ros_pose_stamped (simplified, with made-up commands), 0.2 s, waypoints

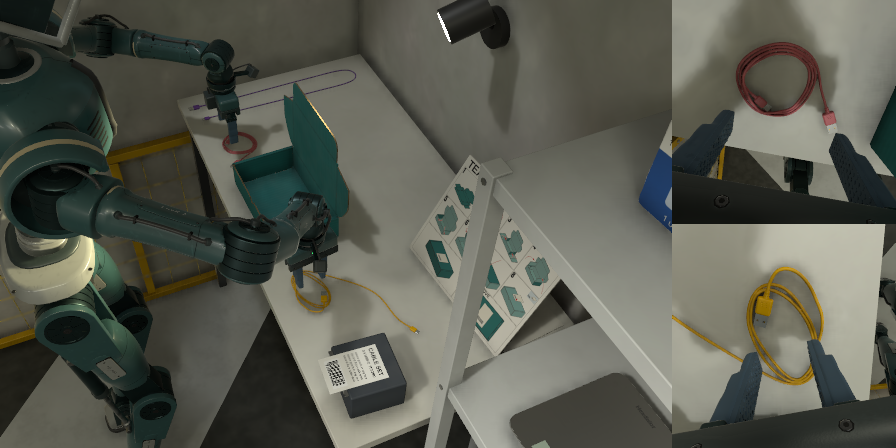R 458 -231 861, 1 0 -100, -99 -11 -1, 42. L 438 267 897, 0 0 -100, -1 -100 0, 87. Base. Camera 124 -1141 2072, 27 62 -73, 92 -40 0
right_pose: {position: {x: 0.4585, y: -0.2312, z: 0.8611}, orientation: {x: -0.746, y: 0.665, z: -0.001, w: 0.004}}
right_gripper: {position: 0.0423}
left_pose: {position: {x: 0.4377, y: 0.2672, z: 0.8971}, orientation: {x: -1.000, y: 0.005, z: -0.001, w: 0.002}}
left_gripper: {position: 0.0868}
base: {forward: 0.0000, left: 0.0000, turn_left: 0.000}

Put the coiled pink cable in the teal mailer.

right_pose: {position: {x: 0.4556, y: -0.2298, z: 0.8530}, orientation: {x: -0.762, y: 0.647, z: -0.001, w: 0.004}}
right_gripper: {position: 0.0158}
left_pose: {position: {x: 0.4516, y: 0.2470, z: 0.8703}, orientation: {x: -1.000, y: -0.005, z: -0.001, w: 0.003}}
left_gripper: {position: 0.0573}
base: {forward: 0.0000, left: -0.0002, turn_left: 0.000}
